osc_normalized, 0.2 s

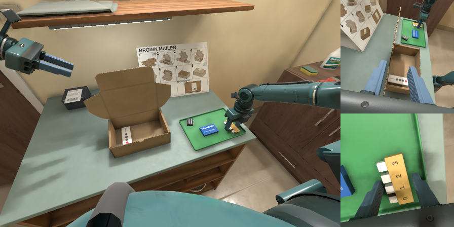R 443 -459 17, 2 1 -100, 2 -100 -1, 51. L 607 154 342, 0 -82 -57, -100 0 0, 37. Base. Head -18 45. Camera 107 -25 563, 67 -22 -71, -31 -95 0

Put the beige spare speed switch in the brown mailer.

[0.000, 0.000, 0.000, 0.000, 0.000, 0.000, 0.64, 0.000, 0.000, 0.000, 0.000, 0.000, 0.000, 0.33, 0.000, 0.000, 0.000, 0.000, 0.000]
